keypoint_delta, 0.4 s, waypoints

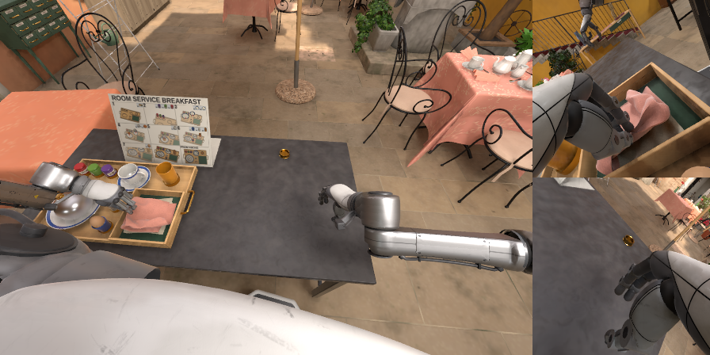R 211 623 311, 0 100 0, -29 0 96, 51, tips 13 17 134, 26 84 135, 7 85 135, -11 43 72. L -508 686 343, 24 97 -2, -97 25 7, 0, tips 17 -43 134, 26 -57 135, 8 -57 135, -11 -46 61. Base. Head 14 54. Camera 1574, 0 81 58, 100 0 0

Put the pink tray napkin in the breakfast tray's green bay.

R500500500t500500500m500499500r500500500 L500500500475507502526494498t498513501i500485501m498486501r500503511 B500500500
